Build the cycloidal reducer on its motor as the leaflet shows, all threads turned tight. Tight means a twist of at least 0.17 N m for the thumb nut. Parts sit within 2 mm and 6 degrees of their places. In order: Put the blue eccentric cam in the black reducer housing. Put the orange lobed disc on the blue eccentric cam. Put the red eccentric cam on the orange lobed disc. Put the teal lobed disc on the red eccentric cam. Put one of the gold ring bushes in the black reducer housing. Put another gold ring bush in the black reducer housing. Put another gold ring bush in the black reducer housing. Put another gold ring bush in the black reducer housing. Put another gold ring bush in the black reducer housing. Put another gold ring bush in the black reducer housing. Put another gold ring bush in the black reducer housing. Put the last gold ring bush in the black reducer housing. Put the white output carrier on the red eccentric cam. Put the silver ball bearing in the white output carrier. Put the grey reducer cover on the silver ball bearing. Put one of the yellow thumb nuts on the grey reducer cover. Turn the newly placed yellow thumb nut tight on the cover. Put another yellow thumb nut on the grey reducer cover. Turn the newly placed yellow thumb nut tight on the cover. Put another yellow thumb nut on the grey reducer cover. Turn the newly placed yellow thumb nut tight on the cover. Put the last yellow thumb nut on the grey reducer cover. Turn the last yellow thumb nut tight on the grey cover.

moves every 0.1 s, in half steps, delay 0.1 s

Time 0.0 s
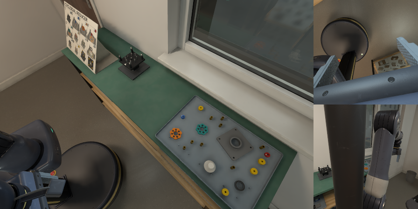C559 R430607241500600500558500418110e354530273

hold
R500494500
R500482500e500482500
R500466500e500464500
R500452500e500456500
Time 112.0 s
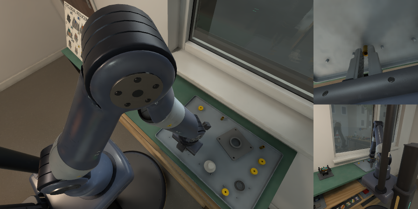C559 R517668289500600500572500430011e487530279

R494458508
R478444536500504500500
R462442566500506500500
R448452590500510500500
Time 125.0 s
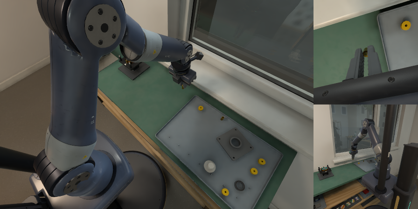C559 R518642360515598514572499430010e468528303

R403482584
R401482584
R403480584
R402480583
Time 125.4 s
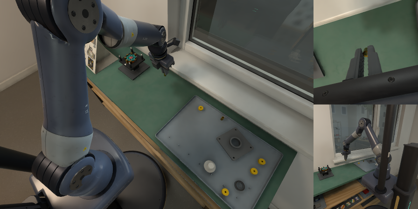C559 R496638379515598514572499430010e457528311

R403482584
R402482586
R401484584
R406488581
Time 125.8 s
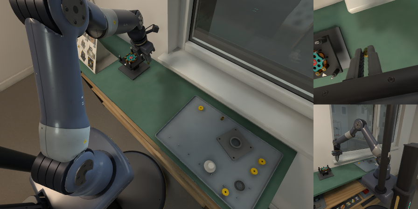C559 R475635398515598514572499430010e447532320

R418498570
R435510555
R460518533
R484520513
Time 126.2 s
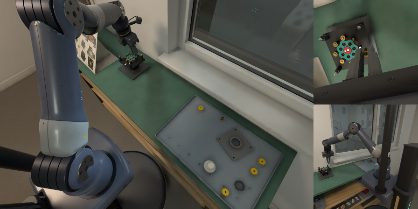C559 R456635413515598514572499430010e439539329

R497514501
R499510497
hold
hold
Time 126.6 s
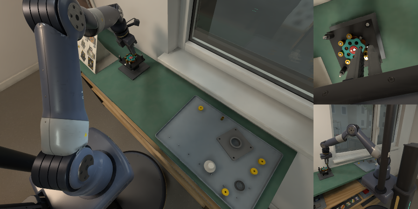C559 R454638415514598515572500430010e438542331

R501498498
hold
R501500496
R499510497
R501520498
